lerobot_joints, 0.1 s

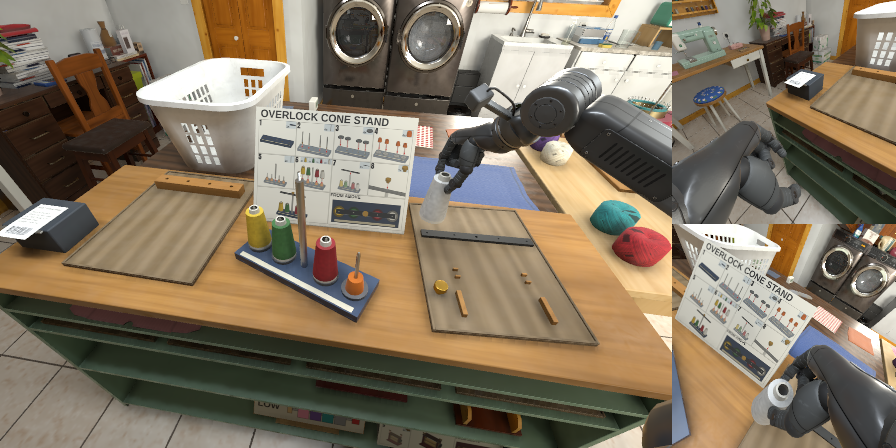R joints 100 82 -78 103 82 -69 43, 492 -426 1032, 7 25 -97, 96 -28 0, 22, tips 16 21 124, 16 70 125, 6 45 63, -10 43 56, -22 42 51. L joints 75 91 -75 119 63 -47 78, 468 390 932, 24 -40 -88, -87 -50 0, 26, tips 15 -19 124, 15 -75 126, 7 -43 74, -10 -41 66, -21 -39 60. Torso joints 242. Base. Head -22 36. Camera 116 -33 1338, 69 -30 -66, -37 -93 3
{"right_j1.pos": 100.1, "right_j2.pos": 82.5, "right_j3.pos": -77.7, "right_j4.pos": 103.1, "right_j5.pos": 82.1, "right_j6.pos": -69.1, "right_j7.pos": 43.0, "right_grip.pos": 23, "right_thumb_x.pos": 15.5, "right_thumb_y.pos": 20.7, "right_thumb_z.pos": 124.0, "right_index_x.pos": 15.5, "right_index_y.pos": 70.1, "right_index_z.pos": 125.4, "right_middle_x.pos": 6.2, "right_middle_y.pos": 44.8, "right_middle_z.pos": 62.9, "right_ring_x.pos": -10.2, "right_ring_y.pos": 42.5, "right_ring_z.pos": 56.1, "right_little_x.pos": -22.0, "right_little_y.pos": 42.0, "right_little_z.pos": 51.1, "left_j1.pos": 75.4, "left_j2.pos": 91.3, "left_j3.pos": -74.7, "left_j4.pos": 118.9, "left_j5.pos": 63.0, "left_j6.pos": -46.7, "left_j7.pos": 78.2, "left_grip.pos": 27, "left_thumb_x.pos": 15.1, "left_thumb_y.pos": -18.5, "left_thumb_z.pos": 124.2, "left_index_x.pos": 14.6, "left_index_y.pos": -75.5, "left_index_z.pos": 125.5, "left_middle_x.pos": 6.7, "left_middle_y.pos": -43.1, "left_middle_z.pos": 74.0, "left_ring_x.pos": -10.0, "left_ring_y.pos": -40.5, "left_ring_z.pos": 65.8, "left_little_x.pos": -21.2, "left_little_y.pos": -38.6, "left_little_z.pos": 60.0, "t1.pos": 241.5, "forward.pos": 0.0, "left.pos": 0.0, "turn_left.pos": 0.0, "pan.pos": -21.8, "tilt.pos": 36.3}

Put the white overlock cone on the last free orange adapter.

{"right_j1.pos": 100.5, "right_j2.pos": 80.6, "right_j3.pos": -75.7, "right_j4.pos": 106.0, "right_j5.pos": 86.7, "right_j6.pos": -70.5, "right_j7.pos": 38.7, "right_grip.pos": 7, "right_thumb_x.pos": 16.8, "right_thumb_y.pos": 32.6, "right_thumb_z.pos": 121.5, "right_index_x.pos": 16.8, "right_index_y.pos": 58.5, "right_index_z.pos": 122.9, "right_middle_x.pos": 6.2, "right_middle_y.pos": 44.4, "right_middle_z.pos": 62.9, "right_ring_x.pos": -10.3, "right_ring_y.pos": 42.7, "right_ring_z.pos": 55.7, "right_little_x.pos": -21.7, "right_little_y.pos": 42.0, "right_little_z.pos": 51.2, "left_j1.pos": 75.4, "left_j2.pos": 91.4, "left_j3.pos": -74.6, "left_j4.pos": 118.9, "left_j5.pos": 63.0, "left_j6.pos": -46.7, "left_j7.pos": 78.2, "left_grip.pos": 27, "left_thumb_x.pos": 15.3, "left_thumb_y.pos": -19.0, "left_thumb_z.pos": 124.2, "left_index_x.pos": 14.6, "left_index_y.pos": -75.5, "left_index_z.pos": 125.5, "left_middle_x.pos": 6.7, "left_middle_y.pos": -43.5, "left_middle_z.pos": 73.4, "left_ring_x.pos": -10.1, "left_ring_y.pos": -40.6, "left_ring_z.pos": 65.8, "left_little_x.pos": -20.9, "left_little_y.pos": -38.6, "left_little_z.pos": 60.1, "t1.pos": 241.5, "forward.pos": -0.1, "left.pos": -0.2, "turn_left.pos": 0.0, "pan.pos": -21.8, "tilt.pos": 36.3}
